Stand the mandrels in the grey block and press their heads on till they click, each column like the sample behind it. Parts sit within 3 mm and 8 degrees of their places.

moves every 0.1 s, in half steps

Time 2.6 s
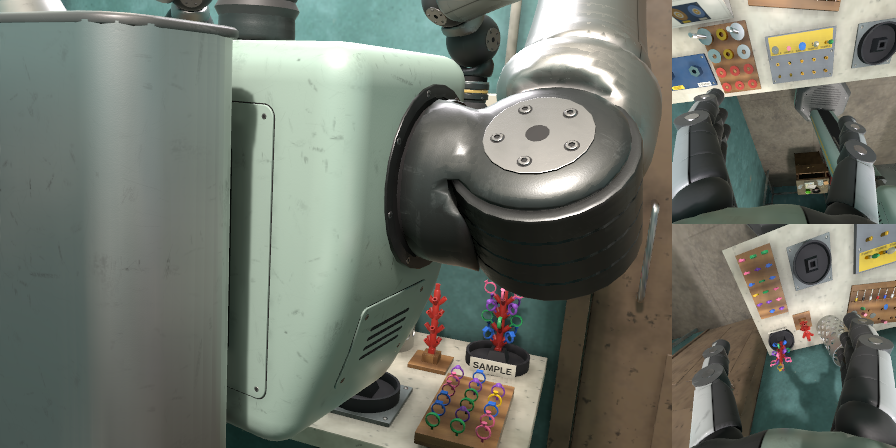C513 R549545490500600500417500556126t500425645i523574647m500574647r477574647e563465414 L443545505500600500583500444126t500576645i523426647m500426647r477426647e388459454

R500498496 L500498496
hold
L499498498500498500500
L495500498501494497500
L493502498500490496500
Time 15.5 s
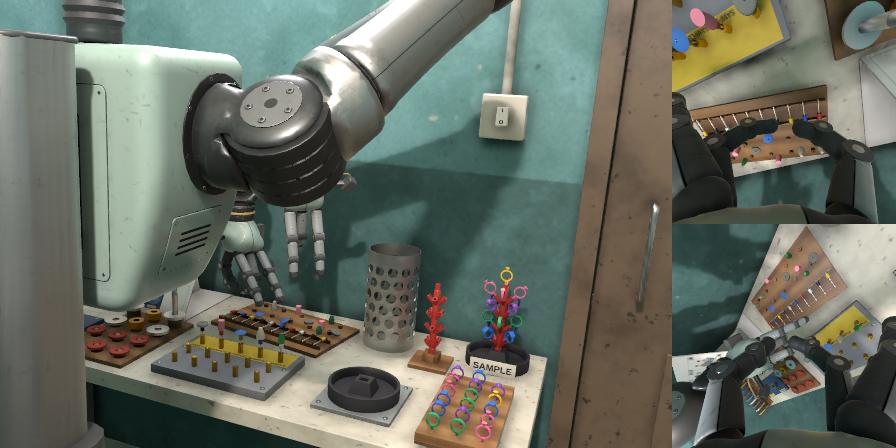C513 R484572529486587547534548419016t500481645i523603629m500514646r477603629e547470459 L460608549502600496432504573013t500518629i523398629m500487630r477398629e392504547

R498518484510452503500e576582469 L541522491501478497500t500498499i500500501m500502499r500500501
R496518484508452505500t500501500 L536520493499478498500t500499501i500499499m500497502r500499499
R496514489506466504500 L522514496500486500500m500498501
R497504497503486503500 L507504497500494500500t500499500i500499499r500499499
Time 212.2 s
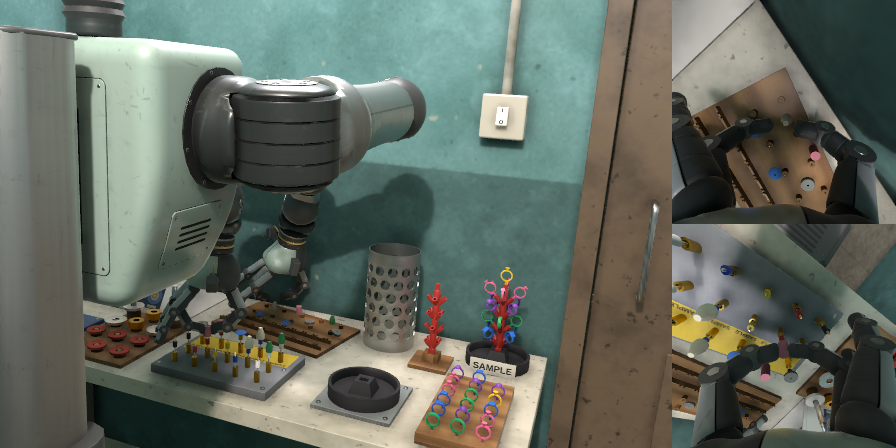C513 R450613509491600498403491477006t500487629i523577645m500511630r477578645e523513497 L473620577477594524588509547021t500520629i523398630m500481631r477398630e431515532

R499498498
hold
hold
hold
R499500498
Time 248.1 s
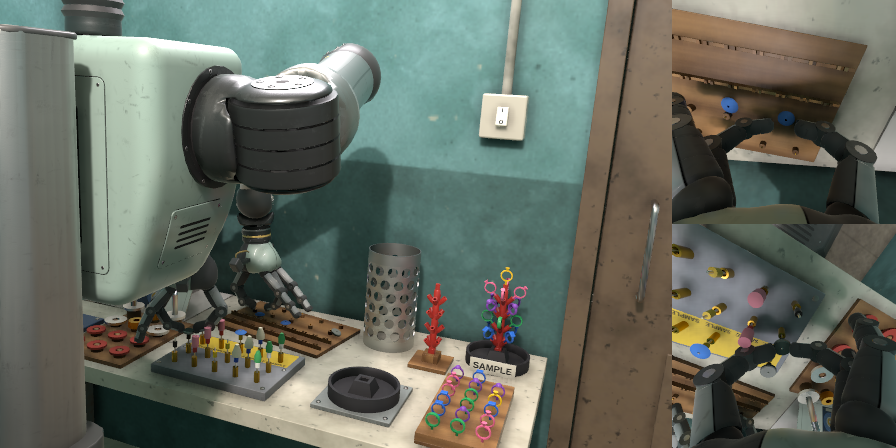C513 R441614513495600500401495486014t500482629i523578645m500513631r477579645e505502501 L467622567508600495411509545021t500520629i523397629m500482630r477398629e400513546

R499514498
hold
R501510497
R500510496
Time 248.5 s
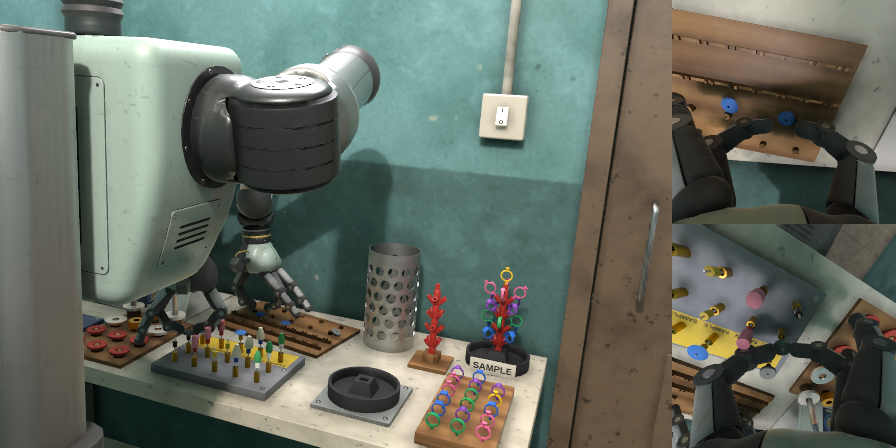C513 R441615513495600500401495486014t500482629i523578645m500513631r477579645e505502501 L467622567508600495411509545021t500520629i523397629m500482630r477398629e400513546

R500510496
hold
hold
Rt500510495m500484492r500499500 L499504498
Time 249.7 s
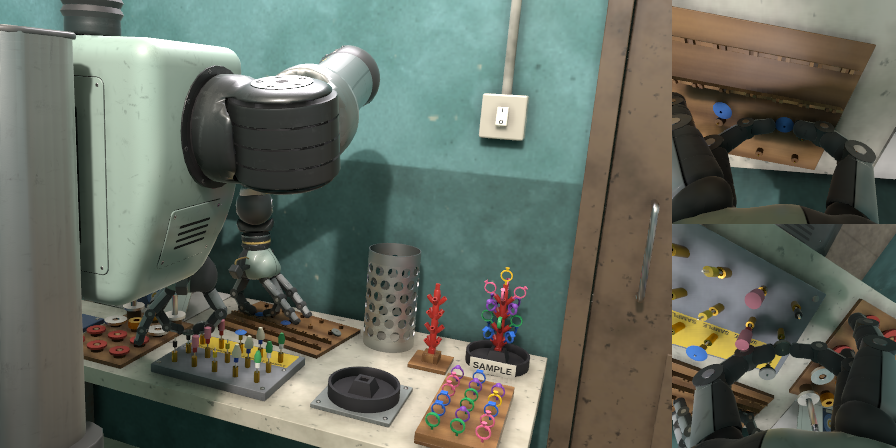C513 R441615513495600500401495486014t500482628i523578645m500514630r477577645e505503501 L467626567508600496411509545016t500518628i523397629m500484630r477398629e401515546

Lt500496501m500505500
Rt500498501m500501501 Lm500505500
Rm500502501 Lt500501501m500501500
Rt500496501i500502499m500504500r500502499 Lt500500499i500502501m500503498r500501501
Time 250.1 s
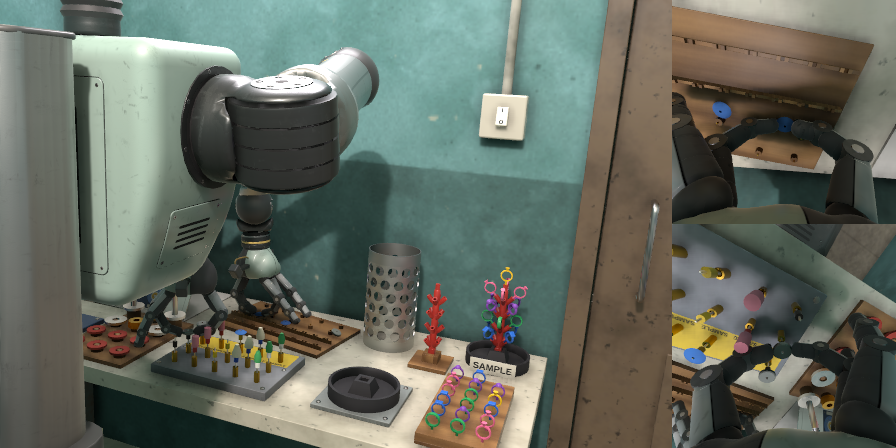C513 R441617513495600500401495486018t500480629i523578645m500516631r477578645e505503501 L467625567508600496411509545013t500517629i523397629m500487631r477398629e401515546

Rt500495501m500505500 Lt500498499i500505504m500505497r500505504
Rt500495500m500505500 Lt500498499i500506505r500506505
Rt500498500i500510495r500510495 Lt500497499i500505504m500505498r500506505
Rt500501500i500516491r500514492 Li500506504r500506504
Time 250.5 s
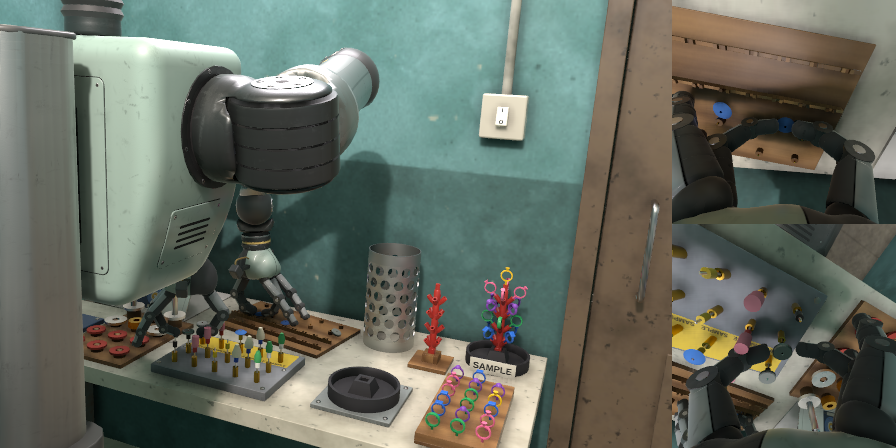C513 R441617513495600500401495486027t500476629i523584642m500520631r477583642e505503501 L467626567508600496411509545012t500517628i523404634m500487630r477404634e401515546

Rr500514492 Li500506505r500506505
Ri500512492r500513491 Li500505504r500506504
Rt500501500i500509493r500511492 Li500505503
Ri500507494r500508494 Li500502501r500502501
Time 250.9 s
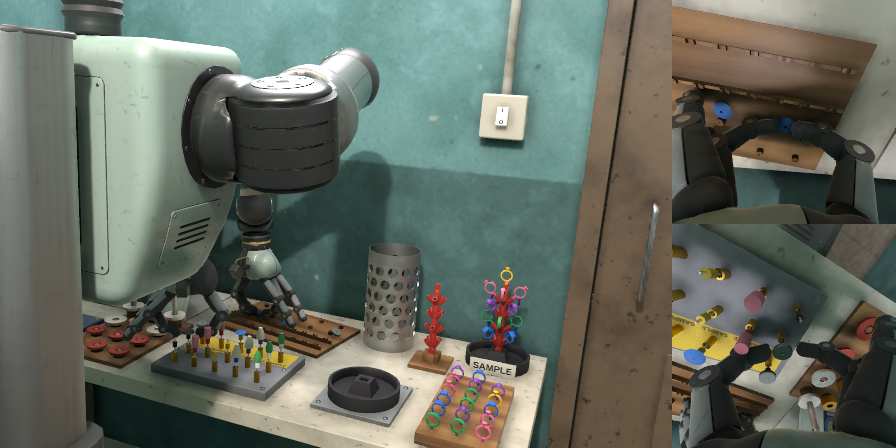C513 R441617513495600500401495486026t500477629i523599632m500521631r477600632e505503501 L467626567508600496411509545012t500517628i523410639m500488630r477410639e401515546

Li500501501r500501501
Ri500503498r500502498
R501500497
Li500500499
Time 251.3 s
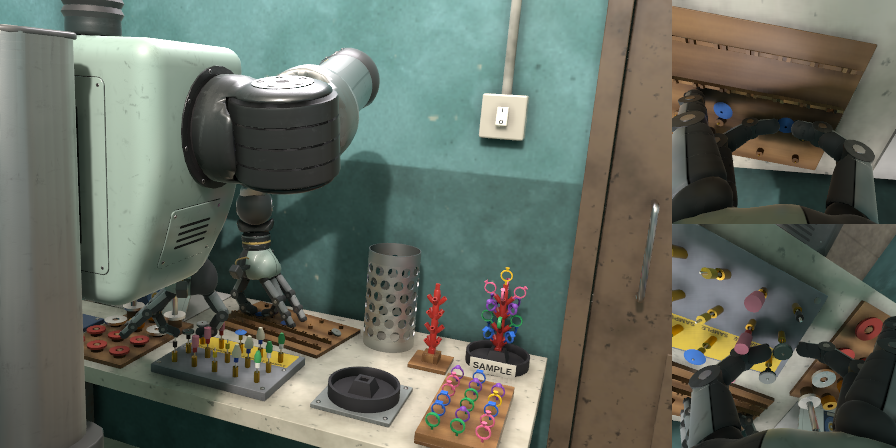C513 R441617513495600500401495486026t500477629i523603629m500521631r477601631e505503501 L467626567508600496411509545011t500517628i523410639m500488630r477410639e401515546

Rr500502498 Li500498498
Li500499499
Li500501501r500500499
hold
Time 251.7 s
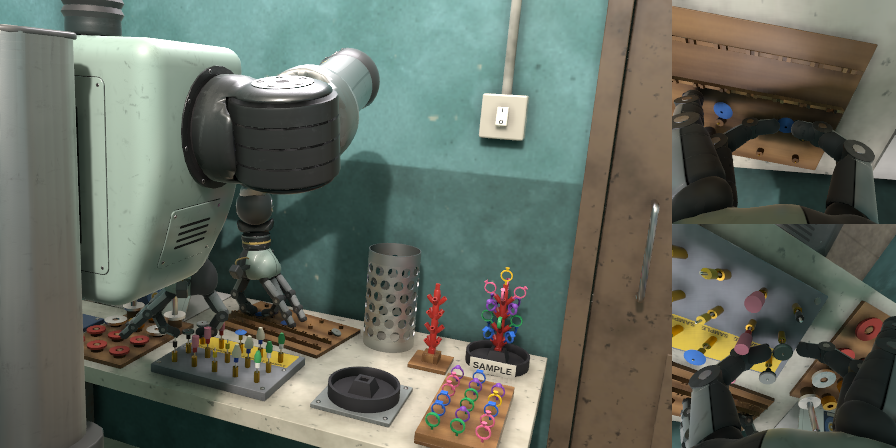C513 R441617513495600500401495486026t500477629i523603629m500521631r477601631e505503501 L467626567508600496411509545011t500517628i523410639m500488630r477411639e401515546

R504482499 Lr500501500
R506450498 L499502498500498500500
R514418497500504500500
R529398498500508500500e544432470 L500500496
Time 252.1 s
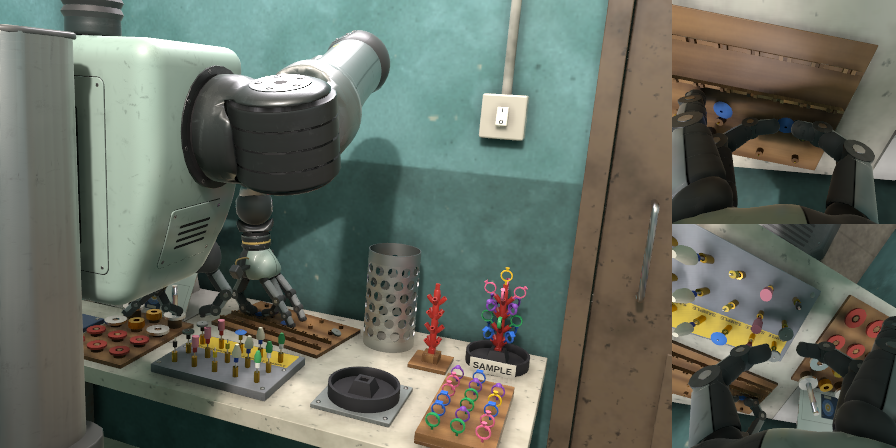C513 R443604513495600500401495488026t500477629i523603629m500521631r477601631e508497499 L467626567509600496411510545011t500517628i523411639m500488630r477411639e401515546

R548394497500510500500e557426459
R561394498500512500500e567432451
R572400505500516500500m500499499r500502498e571442445
R583410511500518500500t500502499i500498501m500496498r500501499e574452440
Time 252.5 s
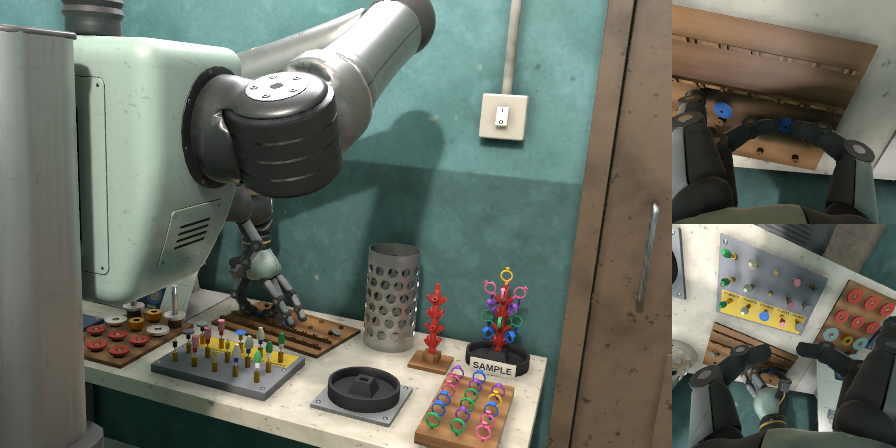C513 R457581514495600501400495499026t500477629i523603629m500520630r477600631e522482489 L467626567508600496411510545011t500517628i523411640m500488630r477411639e401515546

R593424518498520501500t500501500i500499500m500498500r500502498e571462439 L497492497
R601438524497524499500m500498500 L495472498500502500500
R606454532499526498500t500503499i500498502m500496499r500501499 L486454497502508499500
R607472541499528498500t500500501i500502499m500499500r500503497 L475446490500516500500
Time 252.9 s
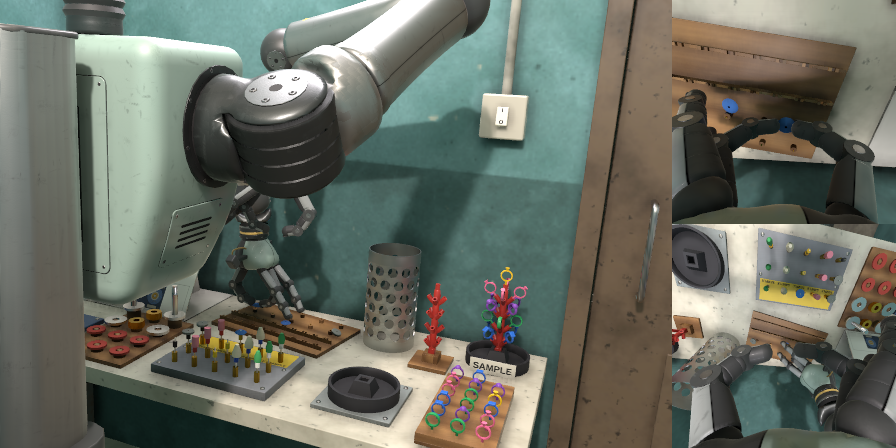C513 R480569520495600501402495517020t500479628i523601630m500517630r477599632e538475475 L465619566508600496413509549011t500517628i523411640m500488630r477412639e398512547

R604494548500530500500t500501501i500501500m500501501r500504496 L465444470500526500500
R593518554500530500500i500501499r500504496 L461440442500536500500
R577542561499530498500r500503498e506530515 L464440417498544501500e460444496
R552562564501528497500m500501500e491538533 L469446403498546501500e471446492
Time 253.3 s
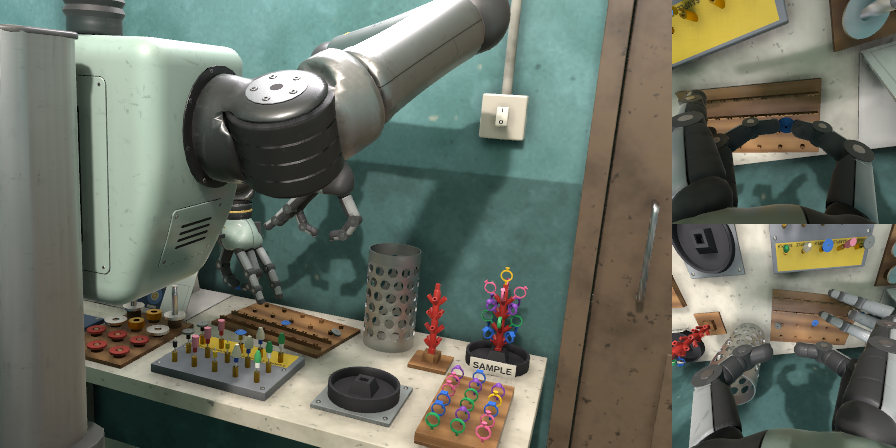C513 R499575533495600502408495539022t500479629i523600632m500518631r477600631e544480472 L457606552507600494431510571011t500517628i523411640m500488630r477412639e388500547

R523578562501524497500i500503497r500504497e480550548 L477458393498546501500e484458491
R498594563502522499500i500504496r500502498e468562561 L483466387498546501500t500497499m500505497r500501501e496468491
R473600559502520499500t500500499i500504496 L490478384498546501500t500496499i500502501m500506497r500503502e514476492
R453602552502516499500 L496488382498548501500t500495498i500503502m500508496r500505503
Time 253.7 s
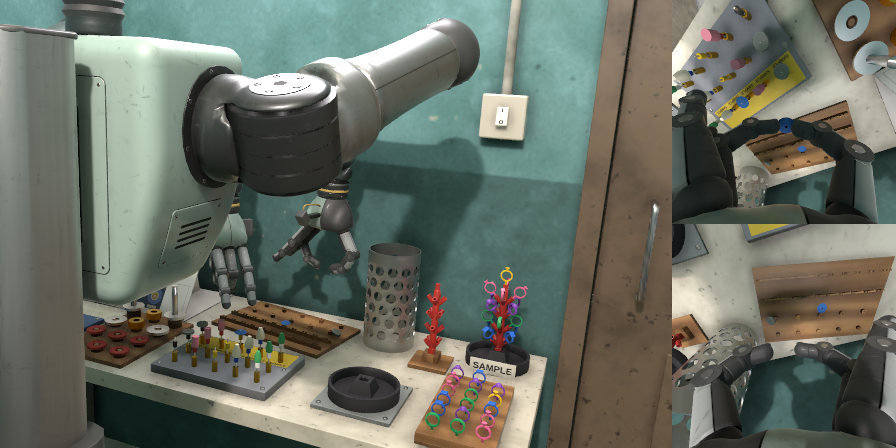C513 R498595547495600502416495554022t500479629i523599632m500519631r477601631e538492484 L454600527504600491460510591011t500517629i523412640m500488630r477413640e387492545

R438596545502512499500r500502498 L504500387500546500500i500504502r500507504
R429594540502508499500 L514514396500544500500i500505502r500507503
R430582535502506499500 L522526417498538501500
R437568526503506501500 L526536443498528501500i500505502r500504502
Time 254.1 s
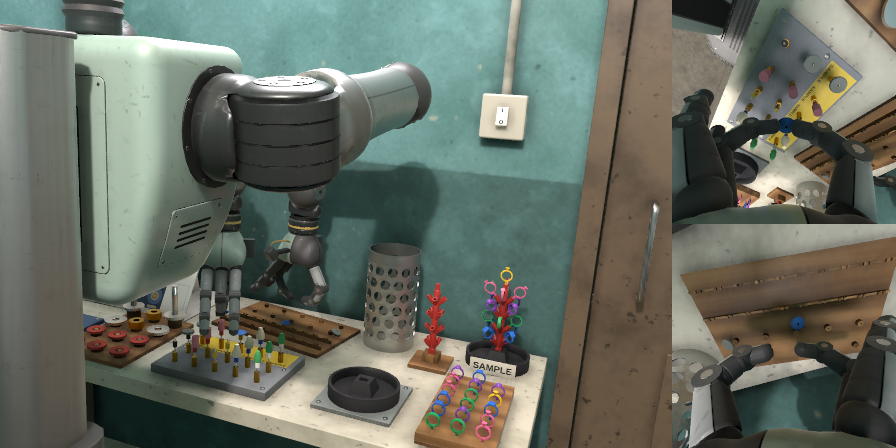C513 R485615555496600502420496559022t500479629i523599633m500519631r477600631e524508496 L458604507501600491490510599011t500517629i523417643m500488630r477421644e399493543

R456552514i500504496 L523536470500516500500i500505502e547522493
R478538504 L510532488e526518496
R493522498 L502520495
R497508497502500499500 L499508498
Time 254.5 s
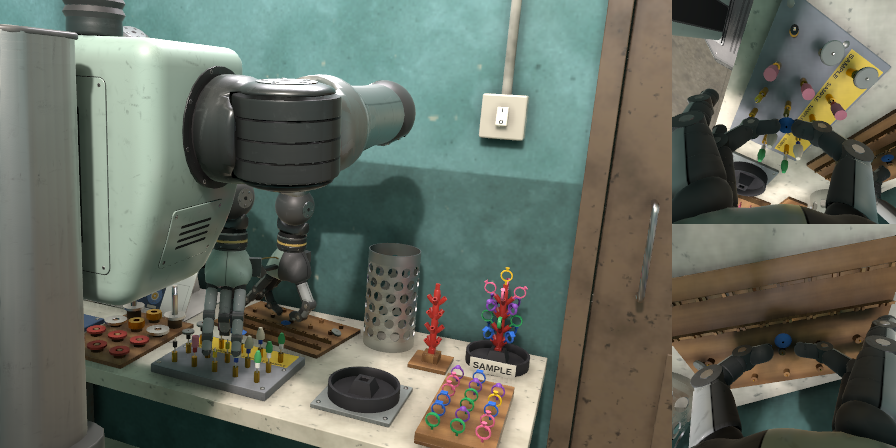C513 R481622557496600503420495560022t500479629i523598633m500519631r477601631e519515499 L460611505500600491494509599011t500517629i523422644m500488630r477422645e406497542

R499500498i500504496
hold
hold
L500500496t500492496i500499500m500512494r500499499
Ri500504496 L498502494t500490494m500515491
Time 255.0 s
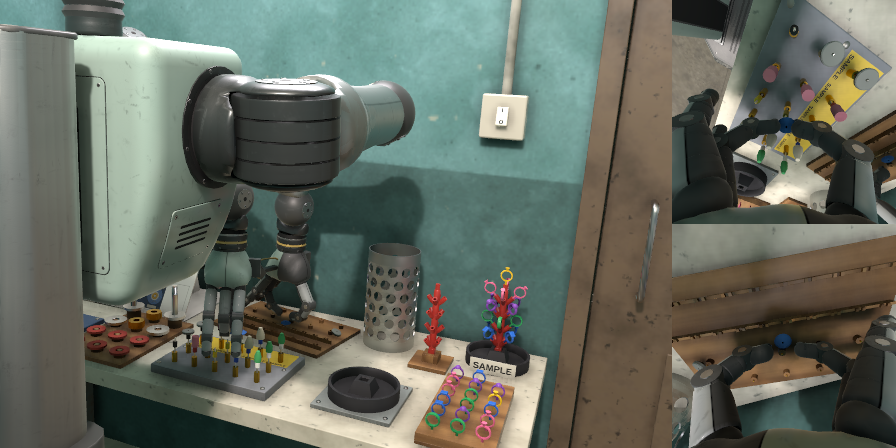C513 R481622557496600503420495560022t500479629i523598633m500519631r477601631e519515499 L460611505501600490494510599011t500517629i523422644m500488630r477422645e406498542

L498504494t500489494i500500501
L499506496i500501501m500516491r500500501
L499508498r500501501
Ri500504496 L499506498
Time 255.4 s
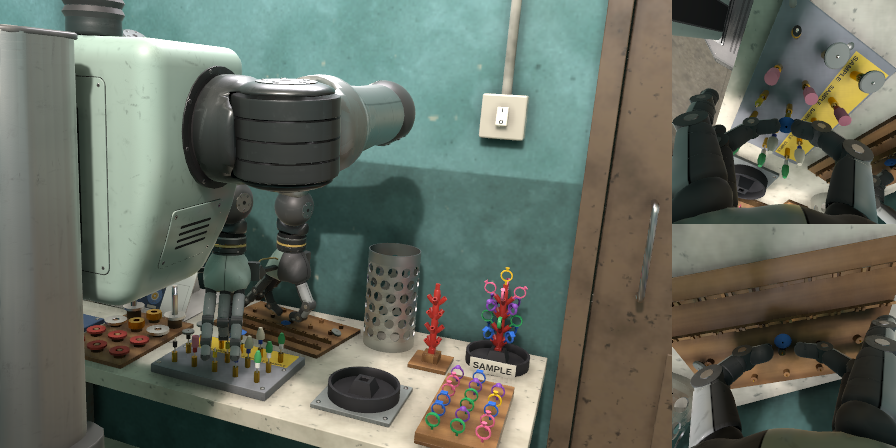C513 R481622557496600503420495560022t500479629i523598633m500519631r477601631e519515499 L460612505501600491494510599010t500517629i523421645m500488631r477421645e407499542

L499506498
L499506498
L499504498
Ri500504496 L499504498
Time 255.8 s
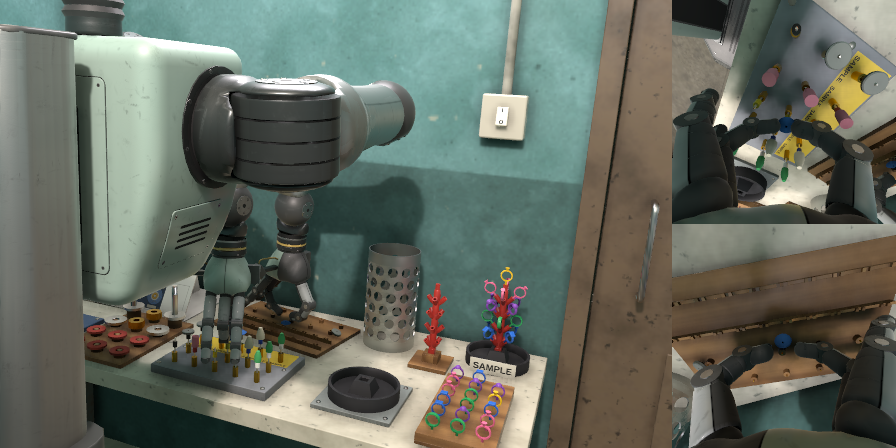C513 R481622557496600503420495560022t500479629i523598634m500519631r477601631e519515499 L460613505501600491494509599010t500517629i523421645m500488631r477422645e407500543

L499506498
L499508496
L499498498
hold
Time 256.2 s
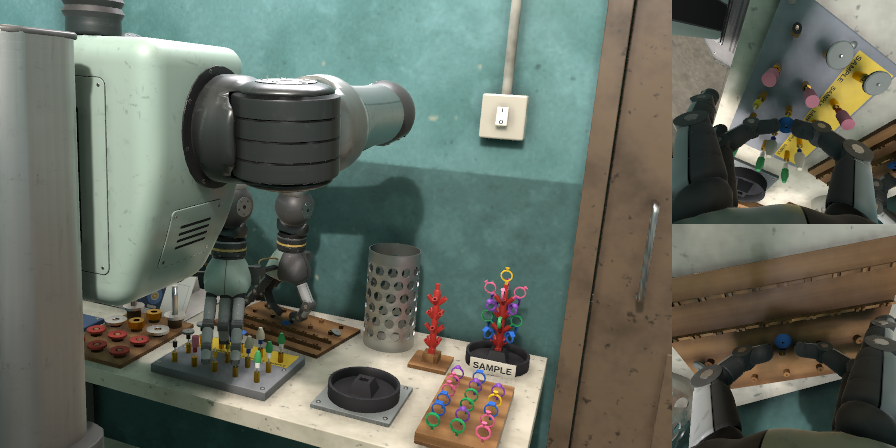C513 R481622557496600503420495560022t500479629i523597634m500519631r477601631e519515499 L460614505501600491494509599010t500517629i523421645m500488631r477422645e407500543

Ri500504497 L499498498
hold
hold
Ri500504496
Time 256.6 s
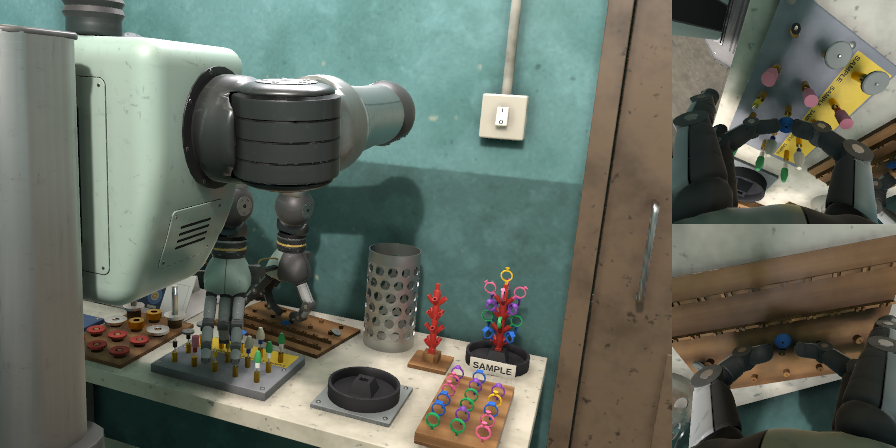C513 R481622557496600503420495560022t500479629i523599632m500519631r477601631e519515499 L460614505501600491494510599010t500517629i523421645m500489631r477422645e407500543

L499502496
Ri500504497 L499510498
L499514498
L497516499
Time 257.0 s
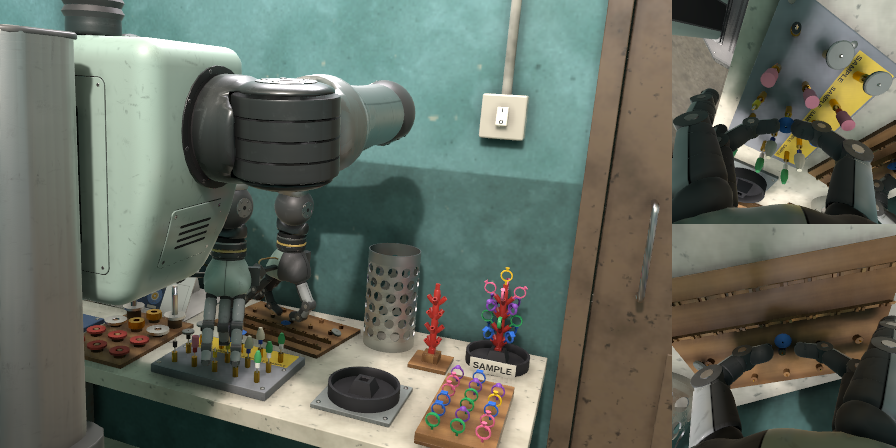C513 R481622557496600503420495560022t500479629i523601630m500519631r477601631e519515499 L460614505501600491494509599010t500516629i523421645m500488631r477422645e407501543

Ri500501499 L499514498
hold
L499510498
hold
Lt500490495m500516491r500499499
hold
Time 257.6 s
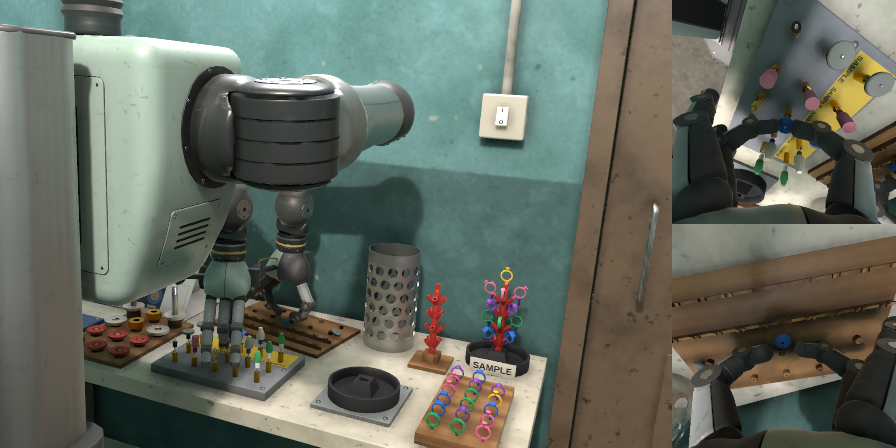C513 R480622557496600503420495560022t500479629i523602629m500519631r477601631e519515499 L460615505501600491494509599011t500516628i523421645m500488630r477422645e407501543

hold
R499504498 Lt500491496m500515492
R499512498 Lt500492497m500513494
R499516498 Lt500493497m500512494r500501501
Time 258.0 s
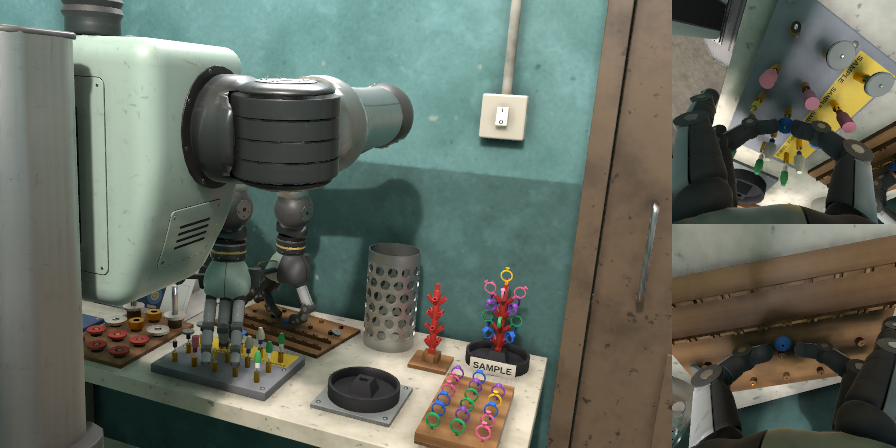C513 R480624557496600503420495560022t500479629i523602629m500519631r477601631e518516499 L460615505501600491494509599011t500516628i523421645m500487630r477421644e407501543

R501514497 Lt500494498i500501500m500512495
R501508497 Lm500511495
R499504498 Lm500511496
Lt500495498m500510496
Rt500503501m500497500r500502498 Lt500497499m500505498
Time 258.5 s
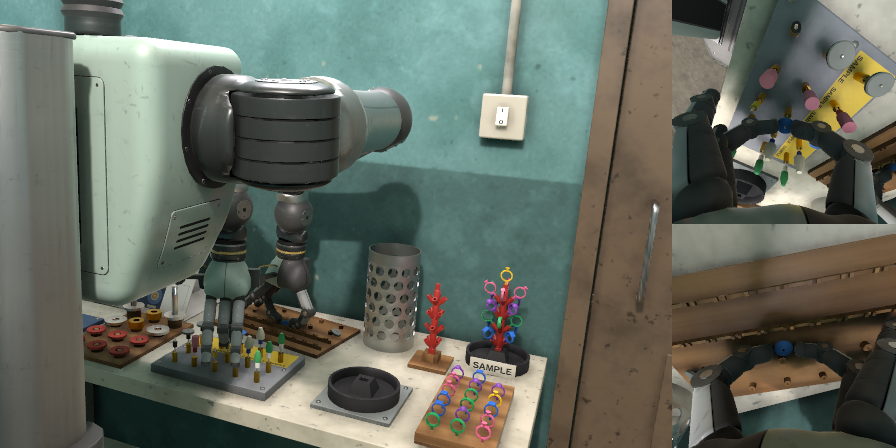C513 R480626557496600503420495560022t500479628i523602629m500519631r477601631e518517499 L460615505501600491494509599011t500516628i523423645m500487630r477422645e407501543

Rt500504501m500495500 Lt500499500m500501500
Rt500504501 Lt500501500m500499500
Rt500504500m500495500 L499510498
Rt500504500m500501500 Lt500502501m500499501
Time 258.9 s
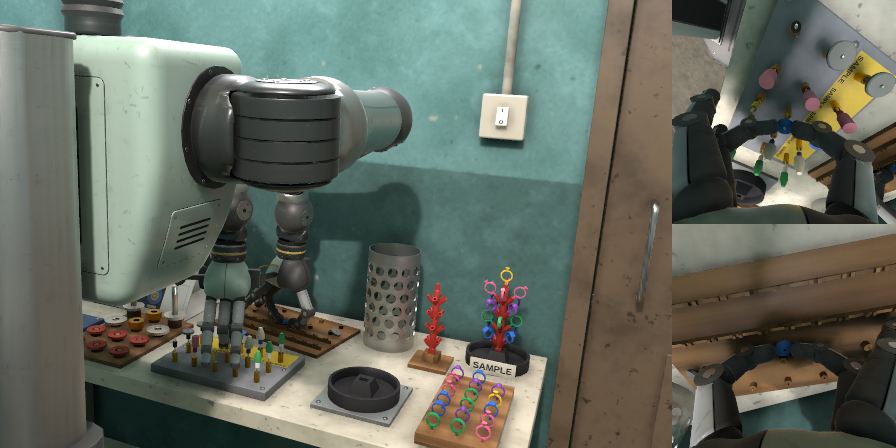C513 R481626557496600503420495560015t500482629i523602629m500514631r477600631e518517499 L460615505501600491494509599012t500517626i523422645m500487629r477422645e407501543

Rt500499500m500499500 Lt500502501m500498501
Rt500500499i500499501m500496498r500502498 Lt500506502m500495502
Rt500501499i500495504m500494497r500499500 Lm500495502
Ri500494505r500498502 Lt500506502m500495502
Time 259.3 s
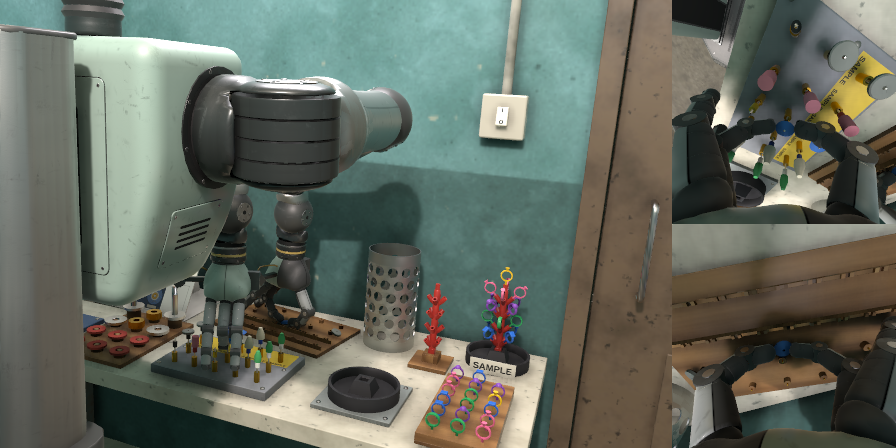C513 R480626557496600503420495560014t500482628i523601630m500513630r477599632e518517499 L460616505501600490494510599020t500521628i523422645m500483630r477422645e408502543

Rt500503499i500494505r500497502 Lt500502500i500495498m500497500r500495498
Ri500494505m500496499r500499501 Lt500499500i500485492m500499500r500486492
Rt500503499i500494505r500499501 Li500483491r500486492
Rr500499500 Li500483489r500487491
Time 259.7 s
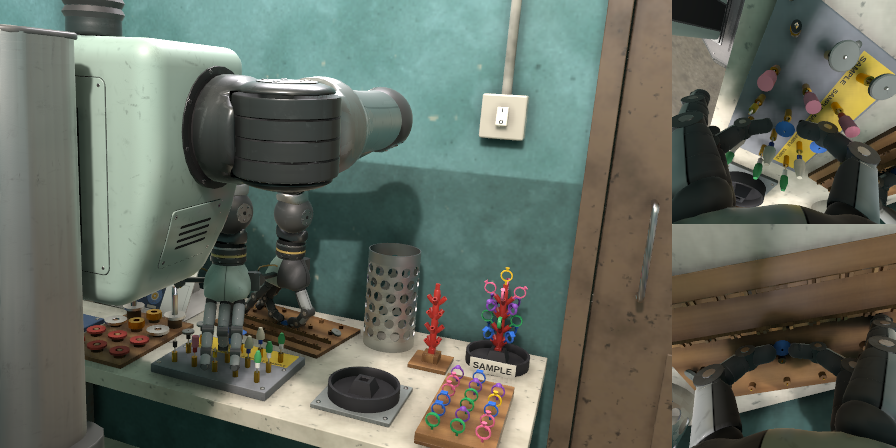C513 R480626557496600503420495560012t500483628i523594636m500512630r477595636e518517499 L460617505501600490494510599024t500522628i523411639m500480630r477412640e408502543

Rt500502500i500499501 Lt500499501i500489492r500487491
Ri500501499r500500499 Li500493494r500490492
R503492497r500496503 L497484499i500496496r500493494
R507478495500498500500r500494504 L496456500i500497497
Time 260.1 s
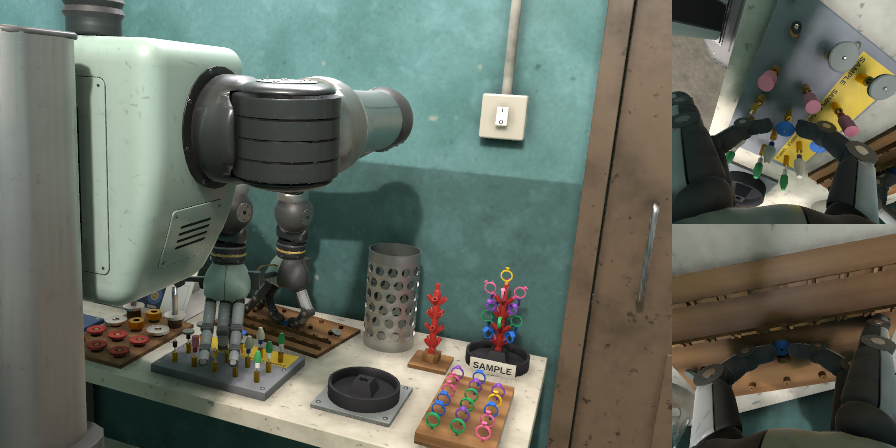C513 R481625557496600503420495560012t500483628i523593637m500512630r477593636e518517499 L459615505501600490494510599023t500521629i523401632m500480630r477401632e407501543

R515468488500494500500 L481438507
R528470477500488500500t500505498i500501499m500494497r500496503 L454438515r500498498
R535470457500478500500i500500499m500493497r500495503 L426442526r500495496e409454507
R534466432500466500500t500506498i500499500m500492497r500495503 L405448536e384456504
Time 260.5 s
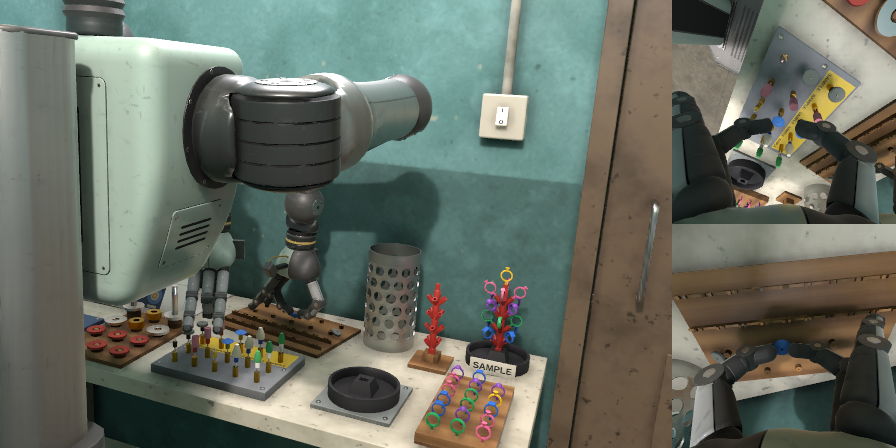C513 R486619552495600503415495552011t500483629i523590639m500512630r477587641e526511495 L450602509501600491494509599023t500521629i523401632m500480630r477403634e394491544

R524460412500458500500m500492496r500496502 L395454540e369464498
R510458398500452500500i500501499r500496502 L393460540i500496496e367474488
R492462390498448501500r500496502e540452464 L407466535e384482482
R478468386497446499500e525456471 L431474526
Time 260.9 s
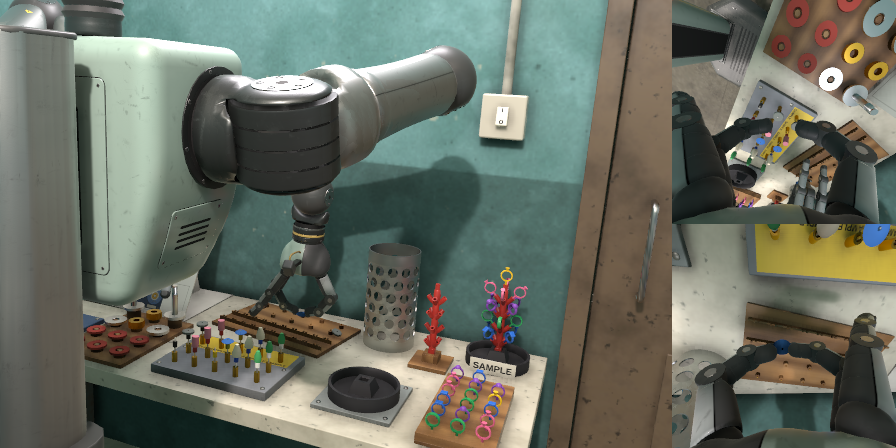C513 R489611530495600502402494518011t500483629i523585643m500512631r477582643e539500485 L428593517501600490494510599023t500521629i523401632m500480630r477398630e365485541

R465472391498444501500e512464481 L459484516
R454476396498444501500t500505497r500497501 L482494505
R443480402498446501500
R430486407498444501500
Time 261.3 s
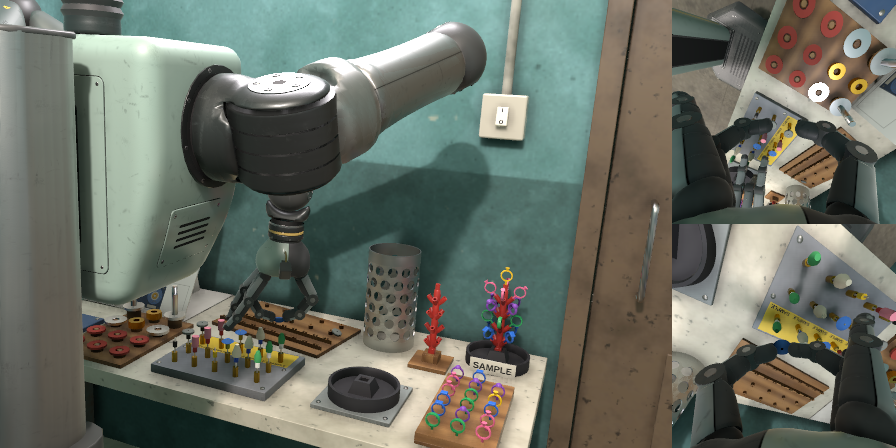C513 R479605507495600499403494476011t500483629i523584643m500512631r477579645e540493483 L422591520501600490494510599023t500521629i523401632m500480630r477398630e358484540

R422496423500448500500e441490535
R415506445500454500500e427498545
R422512470498462501500
R439514491498474501500
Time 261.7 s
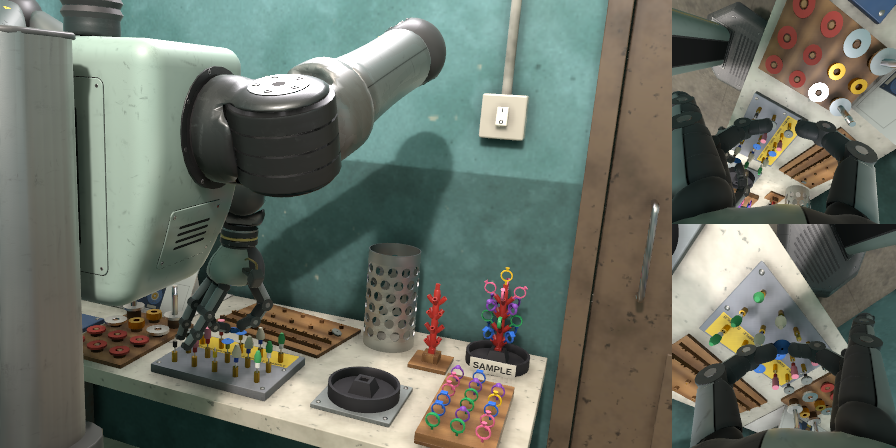C513 R461606495496600497417495444011t500483629i523584643m500512631r477578645e526493491 L422591520501600490494510599023t500521629i523401632m500480630r477398630e358484539

R460518502500486500500
R484522502
R497520499500498500500 L503498497
R501508497
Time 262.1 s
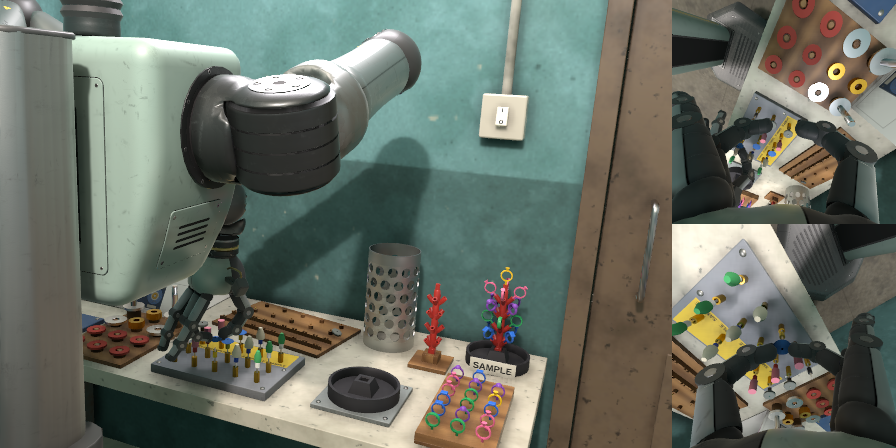C513 R456611496496600496421495438011t500483629i523584643m500512631r477578645e520497496 L422591520501600490494510599023t500521629i523401632m500480630r477398630e358484540

L501498497
hold
hold
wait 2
L503498497
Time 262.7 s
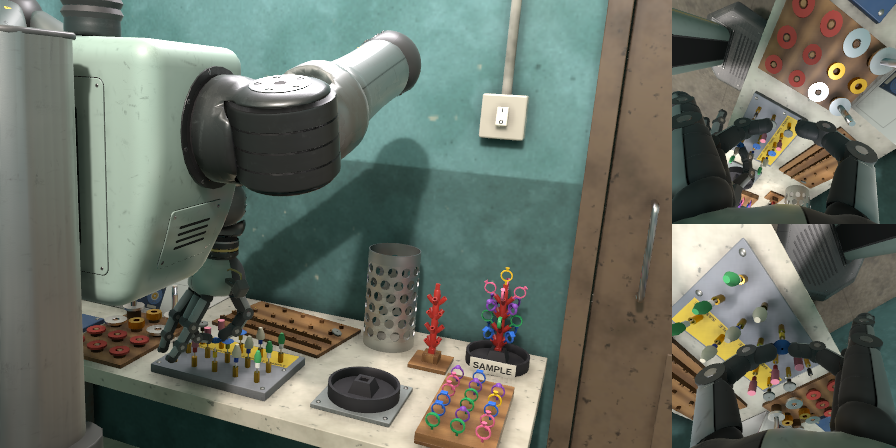C513 R456611496496600496422495438011t500483629i523584643m500512631r477578645e519497496 L422591520501600490494510599023t500521629i523401632m500480630r477398630e358484539

hold
hold
hold
R501502497t500508495m500488493r500501499
R500504496t500510494m500485491r500501500
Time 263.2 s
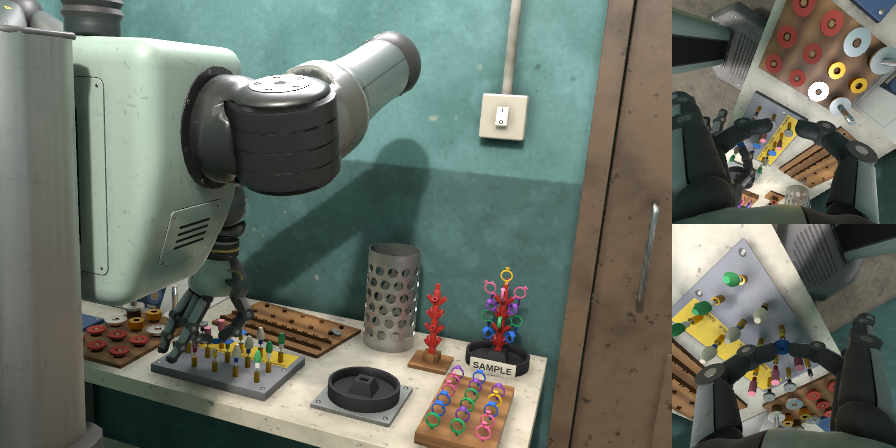C513 R456611496496600497422495438011t500484629i523584643m500512631r477578645e520497496 L423591520501600490494510599023t500521629i523401632m500480630r477398630e359484540

R500506496
R500506496t500511493m500483490r500499500
R500506496
R501506497
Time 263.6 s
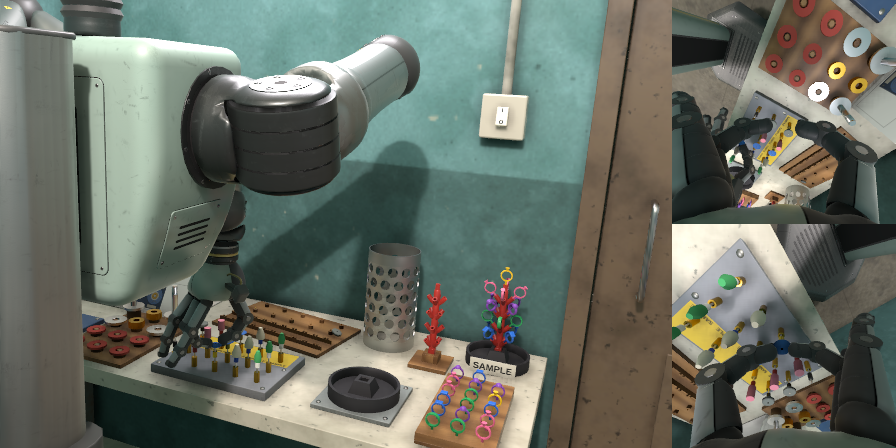C513 R456613495496600496422495438011t500484629i523584643m500512631r477577645e519498496 L423591520501600490494510599023t500521629i523401632m500480630r477398630e359484540

R499506498
R499506498
R501506497
R502506499
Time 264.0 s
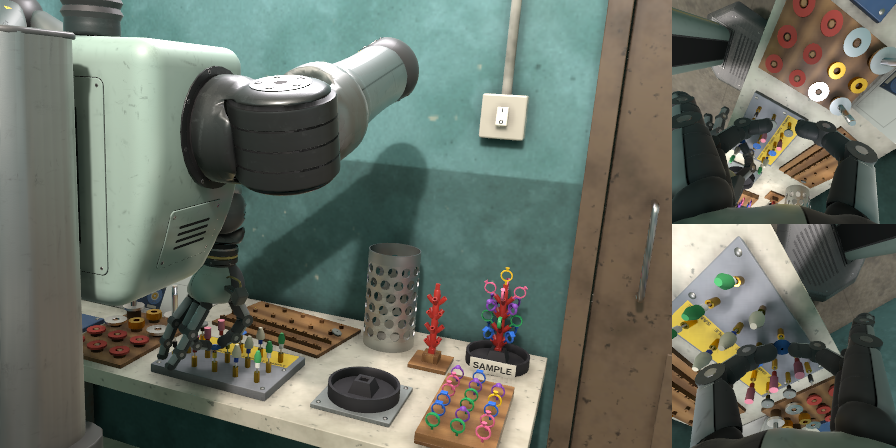C513 R456614495496600497422495438011t500484629i523584643m500512631r477577645e519499496 L423591520501600490494510599023t500521629i523401632m500480630r477398630e359484540

R501498497
R501498497
hold
hold
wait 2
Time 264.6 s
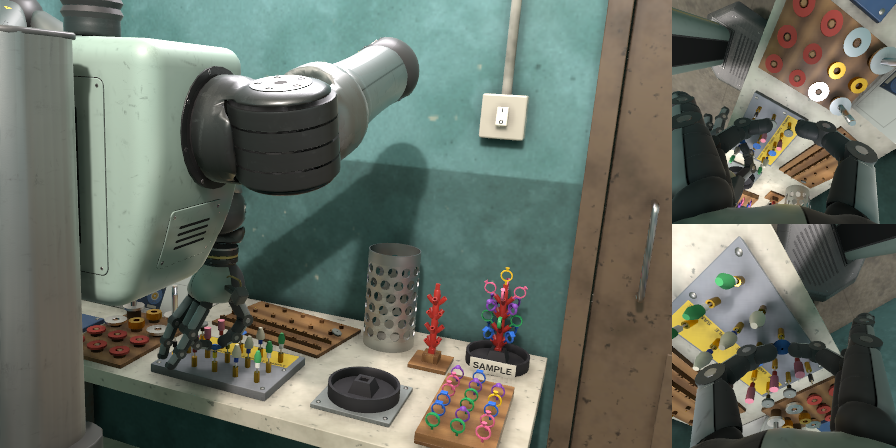C513 R456613495496600497422495438011t500484629i523584643m500512631r477577645e519499496 L423591520501600490494510599023t500521629i523401632m500480630r477398630e359484540

hold
R501504497
R501508497
R501510497
R500512500
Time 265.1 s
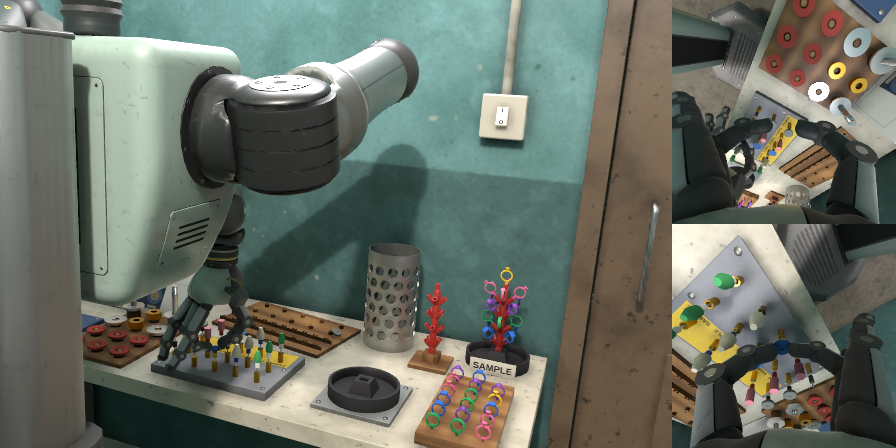C513 R456614496496600497421495438011t500484629i523584643m500512631r477577645e519500496 L423591519501600491494510599023t500521629i523401632m500480630r477398630e359484540

hold
R501510497
hold
R500508496
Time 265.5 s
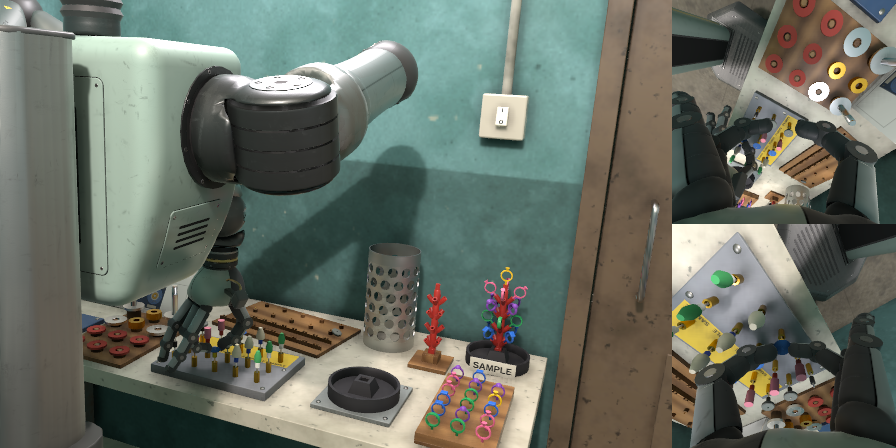C513 R456615496496600497421495438011t500484629i523584643m500512631r477577645e519500497 L423591520501600491494510599023t500521629i523401632m500480630r477398630e359484540

hold
hold
R501500497
hold
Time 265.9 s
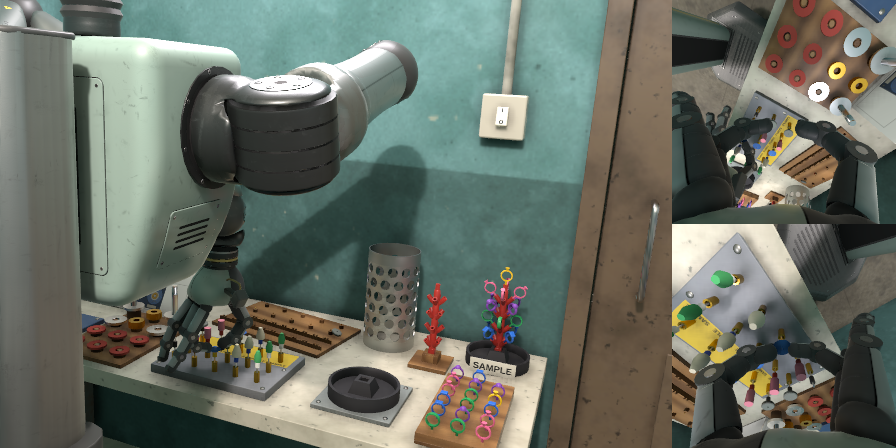C513 R456615496496600497421495438011t500484629i523584643m500512631r477577645e519500497 L423591520501600490494510599023t500521629i523401632m500480630r477398630e359484540

hold
R501500497
R501498497
hold
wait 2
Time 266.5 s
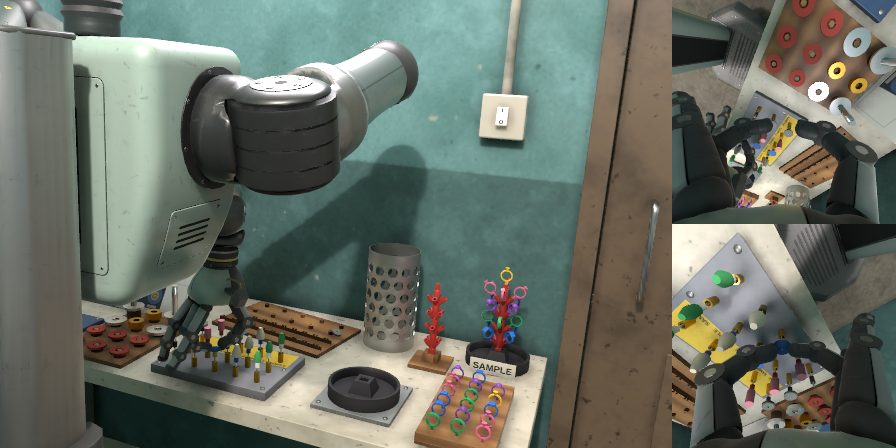C513 R456615496496600496421495438011t500484629i523584643m500512631r477577645e519500497 L423591520501600490494510599023t500521629i523401632m500480630r477398630e359484540

Rt500510495i500505497m500485492
Rt500505498i500502499m500493497
Rt500499500i500499500m500499500
Ri500498501m500501500
hold
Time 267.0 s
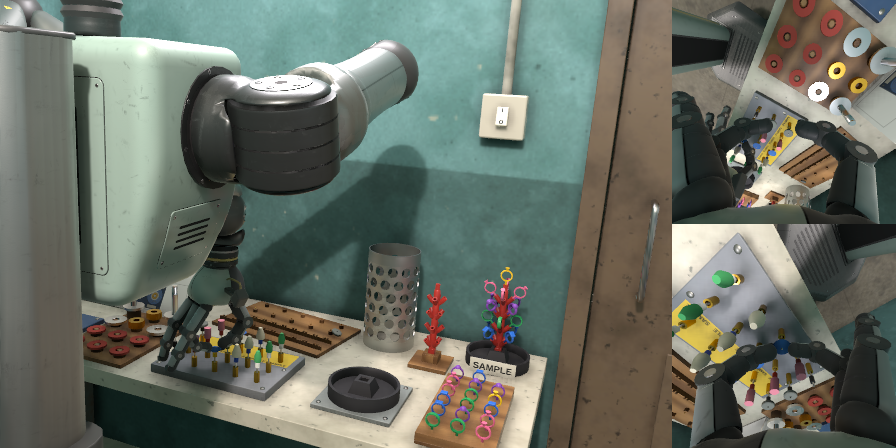C513 R456615496496600497422495438011t500483629i523584643m500512631r477577645e519500497 L423591520501600490494510599023t500521629i523401632m500480630r477398630e359484540

Rt500498500i500498502m500502500
Ri500501499m500504500r500505498
Rt500494500i500506496m500507500r500508496
Rt500496500i500511492r500513493
